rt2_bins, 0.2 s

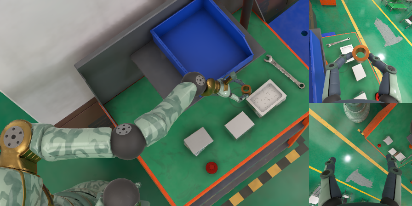R 355 48 484, 0 0 -100, 0 100 0, 83, tips 0 -49 96, 0 49 97. L 572 431 263, 80 21 -57, 34 -93 13, 24, tips 0 18 96, 0 -17 97. Camera 511 -27 1460, -15 31 -94, 98 16 -10

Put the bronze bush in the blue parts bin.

0 128 128 128 128 128 128 0 128 128 128 128 128 128 113 157 144 134 139 118 228 128 128 128 128 128 128
